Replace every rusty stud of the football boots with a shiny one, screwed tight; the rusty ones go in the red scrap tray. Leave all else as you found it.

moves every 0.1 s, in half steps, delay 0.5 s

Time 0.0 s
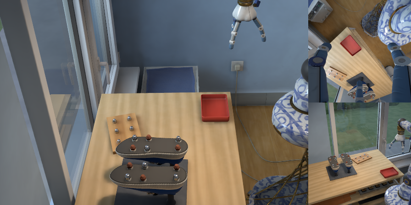C537 R575731654501600500532500405142t500418647i571541647m429541647e654676638

hold
B502503497
B508511488
B516522476
B524532465
B530540457
B535546450
B538549446
B539550444
B537548447
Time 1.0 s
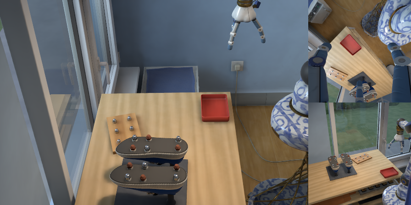C537 R574731651500600500527500404142t500418647i571541647m429541647e652676633

B534545451
B530539457
B523530467
B515520477
B507510489
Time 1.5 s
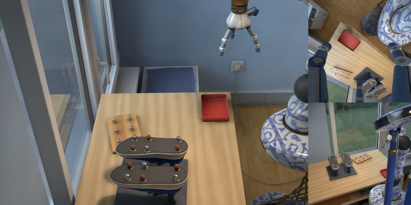C537 R565731636500600500506500400142t500418647i571541647m429541647e637676601

hold
hold
hold
hold
hold
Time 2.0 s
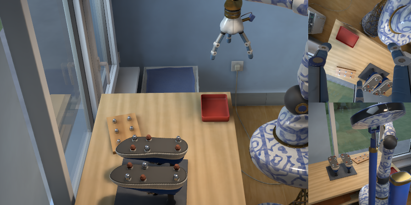C537 R560731629500600500495500400142t500418647i571541647m429541647e628676586

R500492500e500492500
R500476500e500476500
R500460500e500462500
R500454500e500456500
R500458500e500456500
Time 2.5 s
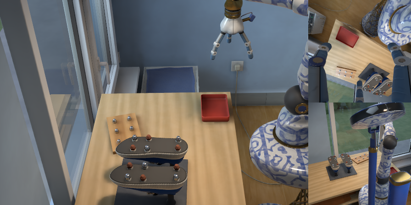C537 R560731629500600500496500400142t500418647i571541647m429541647e628676587

R500468500e500464500
Re500482500
R500496500
hold
hold
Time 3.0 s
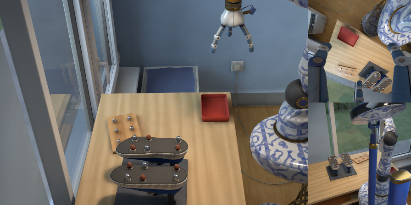C537 R560721629500600500496500400142t500418647i571541647m429541647e628666587

hold
R493506490500534500500t500505500i495497500m505497500
R484512475501570502500t500511500i491495500m509495500
R472522458501584502500t500511500i490494500m510494500
R462530443498584501500t500510499i491495499m509495499
R450540426498584501500t500507500i491495500m509495500
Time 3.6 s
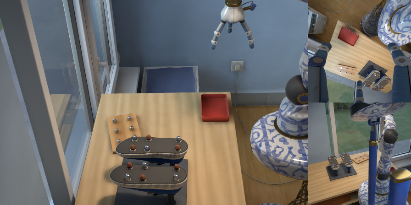C537 R560720629500600500496500400142t500418647i571541647m429541647e628664587

R441546413498584501500t500505500i490495500m510495500
R437550404498584501500t500505500i490494500m510494500
R435550404498584501500t500506500i490494500m510494500
R435550403498586501500t500508500i490494500m510494500
R435552404498586501500t500508500i490494500m510494500
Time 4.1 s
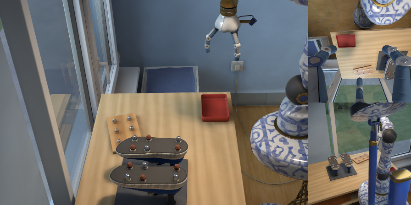C537 R551726617500600500431500428116t500433647i557533647m443533647e626664585

R436552402499586503500t500509500i490494500m510494500
R435552403497586504500t500509500i490494500m510494500
R435550403497584504500t500509500i490494500m511494500
R435552404498584501500t500510500i489494500m511494500
R437552404498584501500t500512500i489494500m511494500
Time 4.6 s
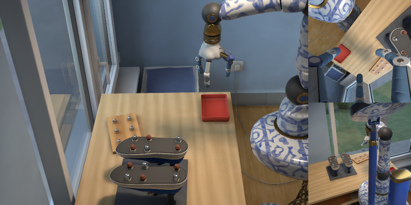C537 R536739594501600501400501490090t500442647i544525647m456525647e617663584

R437550404499586503500t500512500i490494500m510494500
R441548413499586503500t500512500i495497500m505497500
R450548426498584501500t500513500i496498500m504498500
R465546448496584502500t500504500i498499499m502499499
R478542468499580503500t500510496i484491493m516491493
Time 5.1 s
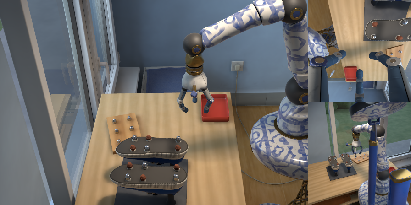C537 R517754566501600501428500570053t500458647i527516647m473516647e593667580

R489528485499554503500t500503500i499499500m501499500
R495514494498524501500t500507498i494496497m506496497
Rt500515494i486492491m514492491
R500500500500502500500t500500501i505503502m495503502
hold
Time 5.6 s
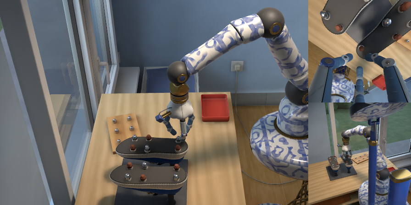C537 R506765550501600500490500600033t500472647i520512646m480512646e579673573

hold
R500500500
hold
hold
R497508504501498502500
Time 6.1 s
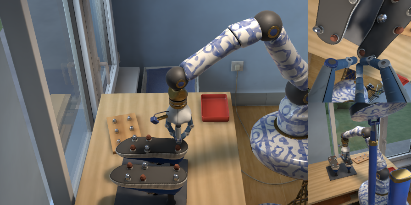C537 R505768549501600500509500600012t500483644i511506643m489506643e577675571

R493518508
R491526509
R493530508
R495528504
R499524503
R500522500
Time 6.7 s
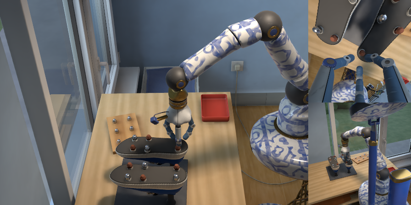C537 R505769549500600500508500600029t500477647i520511647m481511647e576675571

R500518500t500503500i498499500m502499500
R500512500t500508500i493496500m507496500
R500508500t500503499i497498499m503498499
R500506500t500509496i487493494m512493494
Rt500504500i497498500m503498500
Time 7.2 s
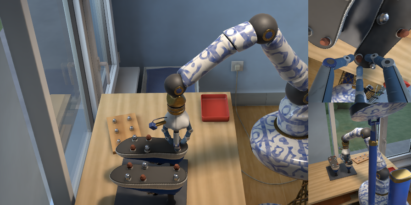C537 R504777550500600500508500600029t500477647i520511647m481511647e572677570

Rt500500501i498499501m498501501
Rt500503499i496497498m506496497
Rt500512493i484491489m518490488
Rt500517490i479488485m523487484
R500498500500492500500
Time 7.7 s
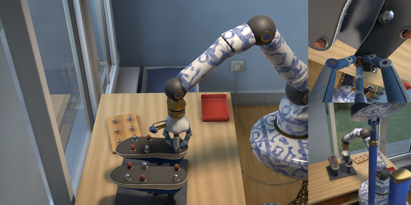C537 R504780550500600500508500600014t500484645i512507644m486508645e572678570

R500498500500452500500i481489487m521488486
R500498500501410502500
R501498502501388502500m522489486
R503498501500384500500t500516491i483485486m526491484
R504498503500384500500t500518489i482483484m529491481
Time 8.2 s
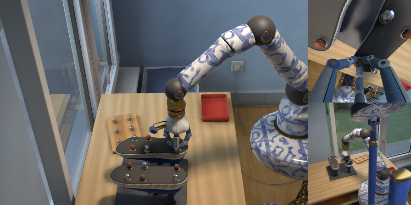C537 R503780550500600500508500600012t500486645i511506644m487507645e572678570

R502498504500384500500
R501498502502384499500m526489482
R501496502502384499500i478487483m524488483
R499496503500384500500
R499496503500384500500
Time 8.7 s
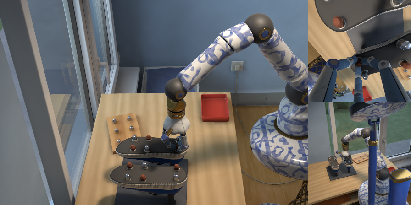C537 R503780550500600500428500570011t500485645i509507644m486505645e570678575

R499496503500384500500e490506531
R499496503500384500500
R499494503500384500500
R499494503501382502500i476487482m523486483
R499494503499384503500
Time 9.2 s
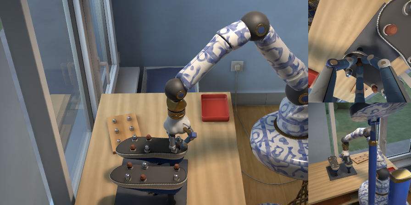C537 R504780550500600500402500481011t500485645i512505644m489507644e569679579

R499494503498384501500
R499494503500384500500
R496494502501384502500t500514492i481490487m518489488
R498494501501384502500t500505498i493496497m506496497e486516535
R498494501501384502500t500499500i501500500m499500500
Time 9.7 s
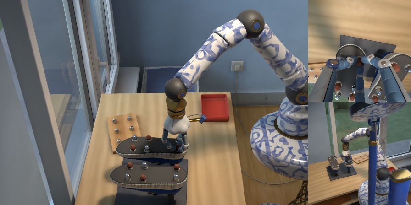C537 R504780550500600500470500405011t500486645i512506645m489508644e566681587

R498496501500384500500t500499500i501500500
R498496501500400500500t500498500i501500499m499500499
R499496503500480500500t500497500i501500499m499501499
R501496502500570500500t500497500i502500499m499502499
R502494499500612500500t500498500
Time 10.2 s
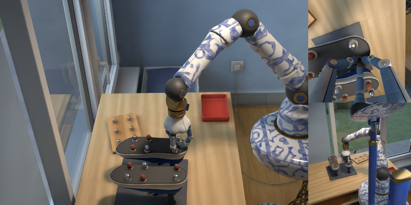C537 R504779550500600500569500428012t500486645i512506645m488508645e563684595

R499494498500620500500i502500500
R499496498500620500500t500498501i503502501m498501501
R500498500500620500500t500497501m497501501
R500500500500622500500t500497501i503503501m496501501
R500500500499622498500t500497501i502502501m497501501
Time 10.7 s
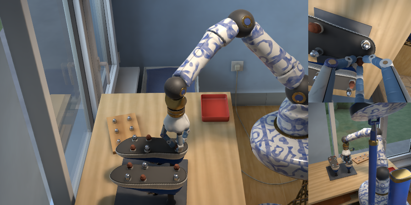C537 R503778550500600500591500459019t500482645i515508645m485510645e561686598

R500498500499620498500e510492478
R500498500500620500500
R500500500500620500500
R500500500500620500500
R500500500500620500500
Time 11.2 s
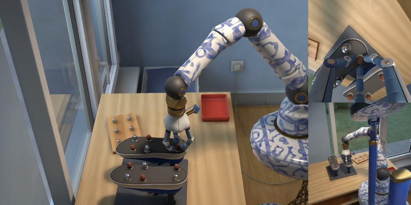C537 R503778550500600500492500400027t500479646i518511646m482511646e566680587

R501500502500620500500
R500498500500620500500
R500498500500622500500
R500500500500622500500
R500500500500620500500
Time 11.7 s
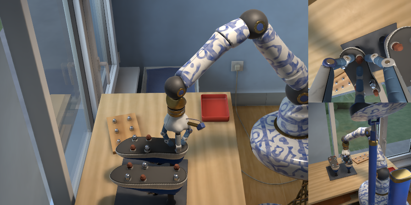C537 R503778550500600500407500463029t500477646i519511646m481512646e569678580

R500500500500620500500e507498486
R500502500500620500500
R501504502500620500500
R502506499500620500500t500502500i499499500m501499500
R502504499500620500500t500505500i497498500m503498500
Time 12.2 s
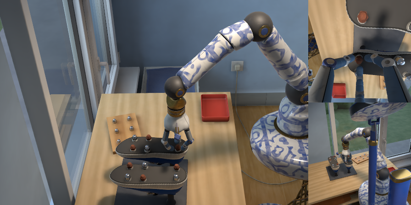C537 R503778550500600500426500568029t500477646i519511646m481512646e571677573

R500502500500614500500
R500502500500572500500t500505500i496498500m503498500
R500500500501526502500t500505500i496498500m503498500
Rm503498500
Rt500502500i497498500m504498500
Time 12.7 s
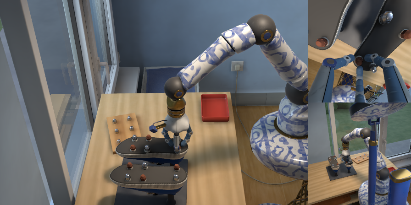C537 R504779550500600500528500596028t500478646i519511646m481511646e572678568

R501500502500490500500t500505497i494497497m506496497
R501500502500450500500t500509495i490494494m511494494
R500500500500406500500t500511494i488493492m513493492
R500500500500384500500i488493493m513493492
R501498502500378500500t500512494i487493493m514492492
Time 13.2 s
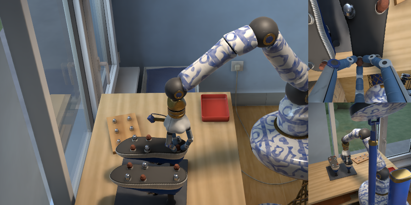C537 R503779550500600500566500575017t500485647i514508646m484509647e573678566

R501498502500378500500i486492492m515492491
R499498503500380500500t500514493i485491491m516491490
R499498503500378500500t500513493i485492491m515491491
R499498503500378500500
R499498503500380500500
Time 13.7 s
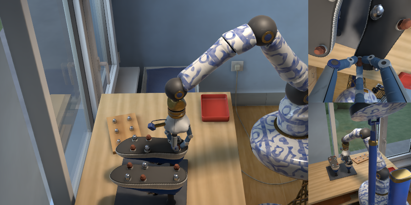C537 R504779550500600500515500599013t500486646i512507645m486508646e572677569

R499498503501380502500e490504531
R499498503501380502500i486493492m514491492
R499498503500380500500
R497498504500378500500
R497498504501380502500
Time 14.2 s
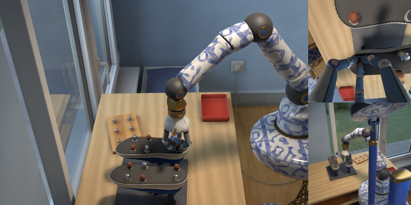C537 R504779550500600500417500556013t500486646i512506645m487507645e570678575

R497498504501380502500
R496498502500380500500
R496498502500380500500
R498498501501380502500
R498498501501378502500
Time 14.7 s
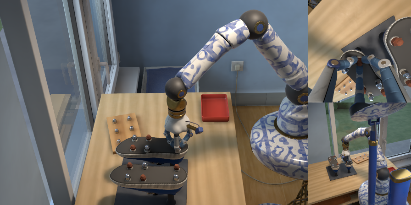C537 R504779550500600500413500450013t500486646i513506645m487508645e568679583

R498498501501378502500t500509496i488495494m509492494e486518535
R498498501500380500500t500503499i496498498m503497498
R498498501500378500500t500499500i501500500m500501500
R498498501500378500500t500499500m500501500
R500498500499396503500t500498500i502500500m499501500
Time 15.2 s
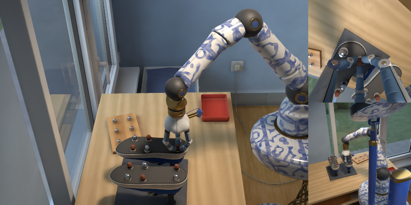C537 R504779550500600500518500402013t500486645i513506645m488508645e564682591

R500496500500478500500t500498500i502500500
R500496500500568500500t500494500i504502500m497502500
R500494500500612500500m496502499
R500494500500620500500t500495500i503503500m496501500
R500496500499622498500
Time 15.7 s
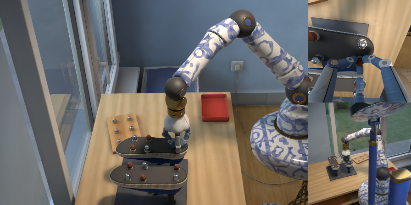C537 R503779550500600500596500472017t500485646i515508646m485510646e561687600

R500498500499622498500t500499501i501501501
R500498500500622500500e510488475
R500498500500620500500
R500500500500620500500
R500500500500622500500
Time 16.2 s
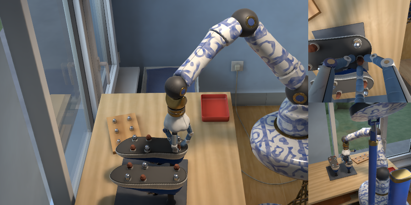C537 R503778550500600500565501424027t500479646i519510646m481511646e564683594

R502500499499620498500t500499500
R500500500499620498500
R500500500500620500500
R500500500500620500500
R500498500500622500500
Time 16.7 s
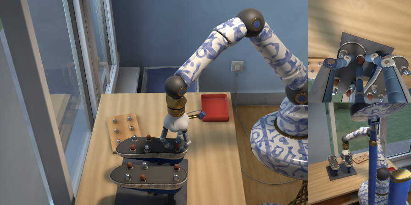C537 R503778550500600500460500408029t500478647i520511647m481511646e567680587

R500498500500620500500
R500500500500620500500
R500500500500620500500
R500500500500620500500
R500502500500620500500e506498484
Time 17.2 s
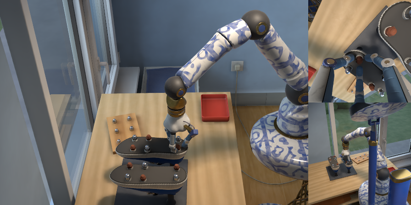C537 R504778550500600500400500496029t500477647i520511647m481511646e569678579

R501504502500622500500
R501506502500622500500t500504500i497498500m501499501
R500504500500620500500t500506500i495497500m503498501
R500502500500612500500t500506500i495497500m504498501
R500502500500572500500t500506500i495497500m505497500
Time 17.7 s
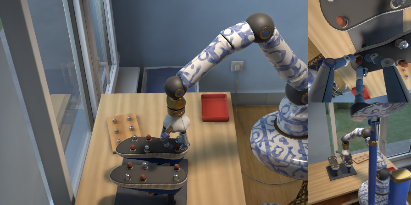C537 R503778550500600500463500593029t500477647i520511647m481511646e572677572

Rt500502499i498499499m502499499
Rt500505498i494497497m507496497
Rt500508496i489494494m511494494
R500498500500492500500t500509495i488493493m513492493
R500498500500450500500m513493493
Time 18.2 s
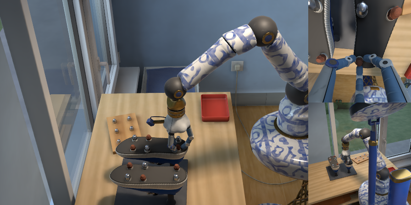C537 R503779550500600500562500578020t500483647i515509647m483510647e573678567

R500498500501406502500t500508496i489494494
R501498502501384502500i488494494
R501498502500380500500t500510496i487493493m514492492
R501498502500378500500t500512494i485492491m516491491
R501498502500378500500i484492491
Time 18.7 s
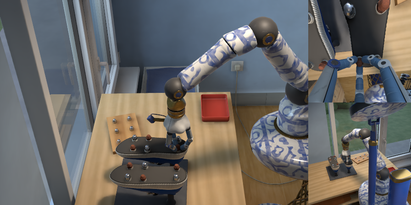C537 R503779550500600500565500576014t500486646i513507646m485508646e573678566

R501498502500380500500
R499498503500380500500e489504529
R499498503500380500500
R499496503500380500500
R499498503500378500500
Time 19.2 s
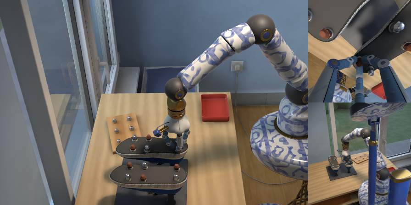C537 R504779550499600500460500592013t500485646i512506646m486508646e571678573

R499498503501378502500
R499496503501380502500
R499498503500378500500m513490491
R497498504500378500500
R497496504501380502500e487510533
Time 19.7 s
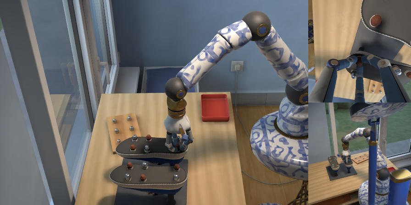C537 R504779550500600500400500504013t500485646i513506646m487508646e569679580

R499496503501380502500
R498498501501380502500
R498498501501380502500t500512494i482493490
R498498501500380500500t500509496i486495493m510492494
R496498502500380500500t500503499i495498498m504497498
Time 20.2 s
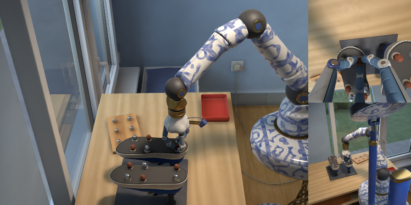C537 R504779550500600500443500418013t500486646i513506646m487508646e567680585

R498498501501378502500t500499500i501500500m500501500
R498498501501378502500t500498500i501500500m499500500
R498498501500396500500t500498500i502500500m499500500e485524534
R500496500500478500500t500497499i502500499m499501499
R500496500500568500500t500495500i505502499m497503499
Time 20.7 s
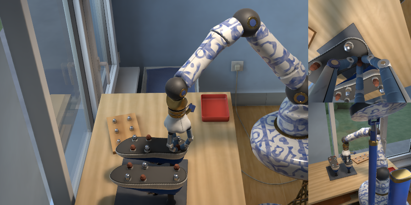C537 R504779550500600500558500419013t500486646i513507646m487508646e563684595

R502494499500610500500t500495501i504503500m496503500
R500494500499620498500t500496501m497502500
R500496500499620498500i501502501m498501501
R500498500500618500500
R500498500500618500500t500499500
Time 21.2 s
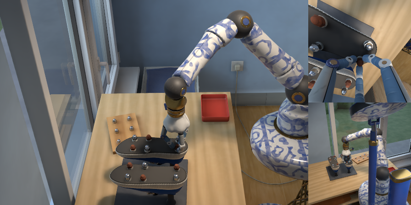C537 R503778550500600500597500477019t500483646i516508647m483509647e561687600

R500498500500620500500
R500500500499620498500
R500500500499620498500e508492479
R500500500500618500500
R500500500500618500500
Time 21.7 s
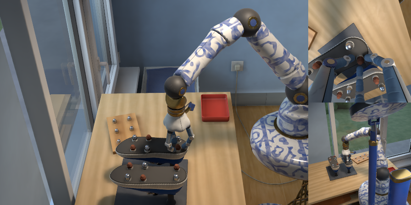C537 R503777550500600500516500401029t500478646i520511647m480512647e566681590

R502500499500620500500
R500500500500620500500
R500498500500618500500
R500498500500620500500
R500500500500618500500
